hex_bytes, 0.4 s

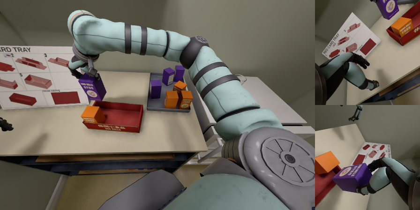R -252 268 352, 2 95 31, -100 0 6, 52, tips 12 8 105, 18 72 105, 4 72 105. L -456 340 130, 0 100 0, 17 0 -99, 49, tips 13 -9 104, 17 -71 105, 3 -70 105. Base. Head -30 43. Camera 502, 5 76 65, 100 -7 0

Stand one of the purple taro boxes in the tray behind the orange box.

945827A358008008008A180E8007F6800800800800800800800800800800800800643800800800800800800800800800800800800800800
